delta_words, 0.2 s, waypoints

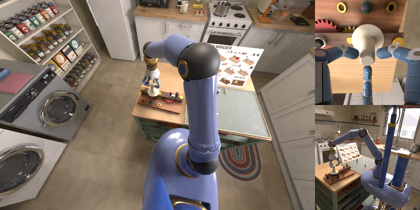R -30 560 479, 1 100 -1, -70 1 72, 35, tips 0 -25 132, 23 13 133, -21 12 132. Base. Camera 712, 0 87 50, 100 0 0

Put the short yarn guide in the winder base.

R right 20 up 25 near 8 cw 2 close 6t500503500i496498500m504497500 B500500500
